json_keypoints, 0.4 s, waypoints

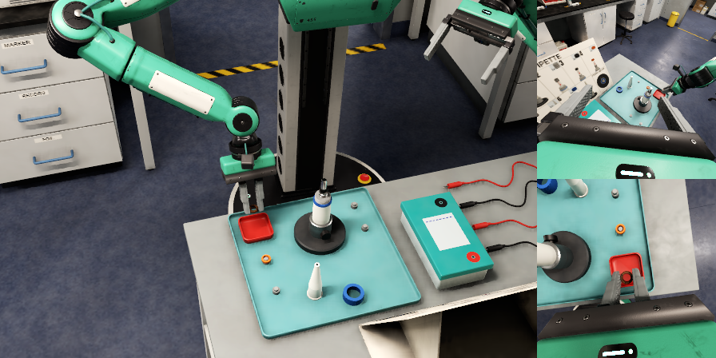R 488 -285 79, 40 3 -92, 8 -100 0, 20. L 512 106 422, 54 -68 -49, -79 -61 -3, 110. Camera 1448 -444 1191, -67 14 -73, 20 98 0
{"right": {"points": [439.9, -288.4, 189.3, 485.9, -265.1, 79.2, 489.1, -304.8, 79.3]}, "left": {"points": [447.1, 188.0, 481.0, 460.5, 66.7, 420.0, 563.7, 145.7, 424.1]}}

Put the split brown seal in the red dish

{"right": {"points": [449.3, -284.9, 153.9, 496.2, -264.8, 44.0, 498.5, -298.7, 44.0]}, "left": {"points": [447.4, 188.0, 480.6, 460.9, 66.6, 419.6, 564.1, 145.6, 423.8]}}
